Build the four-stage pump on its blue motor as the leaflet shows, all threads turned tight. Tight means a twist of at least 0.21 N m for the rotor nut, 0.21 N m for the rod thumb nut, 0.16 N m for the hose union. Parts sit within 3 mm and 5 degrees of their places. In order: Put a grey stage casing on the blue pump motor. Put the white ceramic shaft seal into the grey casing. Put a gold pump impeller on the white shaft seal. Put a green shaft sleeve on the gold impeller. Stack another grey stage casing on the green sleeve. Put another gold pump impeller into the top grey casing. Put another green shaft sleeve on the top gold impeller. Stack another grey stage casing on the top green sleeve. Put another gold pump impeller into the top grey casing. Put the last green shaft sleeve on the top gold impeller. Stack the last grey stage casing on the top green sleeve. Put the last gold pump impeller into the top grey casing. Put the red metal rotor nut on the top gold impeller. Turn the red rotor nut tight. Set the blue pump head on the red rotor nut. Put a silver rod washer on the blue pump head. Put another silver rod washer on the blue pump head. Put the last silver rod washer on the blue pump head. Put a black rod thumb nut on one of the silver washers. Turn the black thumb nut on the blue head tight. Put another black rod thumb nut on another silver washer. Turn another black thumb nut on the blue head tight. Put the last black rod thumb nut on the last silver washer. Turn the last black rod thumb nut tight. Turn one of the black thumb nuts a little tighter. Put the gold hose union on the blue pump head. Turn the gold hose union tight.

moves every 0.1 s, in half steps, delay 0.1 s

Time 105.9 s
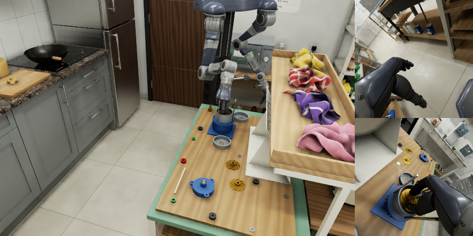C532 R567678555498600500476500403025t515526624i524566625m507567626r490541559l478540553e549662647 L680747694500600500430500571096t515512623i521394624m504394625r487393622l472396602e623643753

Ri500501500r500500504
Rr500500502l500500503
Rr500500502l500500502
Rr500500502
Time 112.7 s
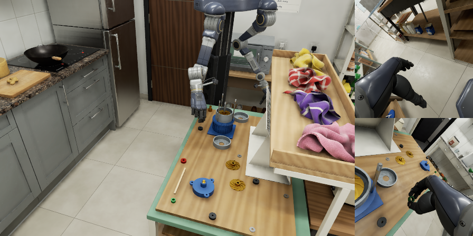C532 R534675537499600500512500401011t515532625i524557626m506558626r490541560l479541554e537655632 L680747694500600500430500571096t515512623i521394624m504394625r487393622l472396602e623643753

R538404523500520500500t499506498r500501499l500500499
R538404523502518501500
R548414526502520501500
R562428535500522500500
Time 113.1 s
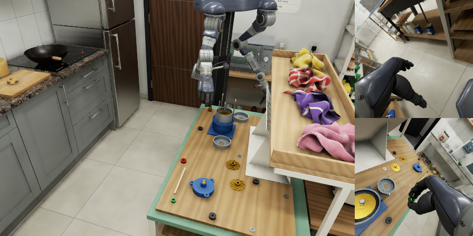C532 R543654542499600500497500400011t514532624i524557626m506559626r490542559l478541553e537652626 L680747694500600500430500571096t515512623i521394624m504394625r487393622l472396602e623643753

R576452543500522500500
R583480547502520501500
R576504543502516501500
R556524535500512500500
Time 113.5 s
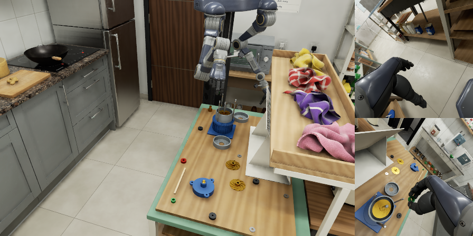C532 R560647551498600500481500402011t514532624i524557626m506559626r490542559l478541553e543653624 L680747694500600500430500571096t515512623i521394624m504394625r487393622l472396602e623643753

R535538523500508500500e512518530
R518546512
R508544506
R502536504
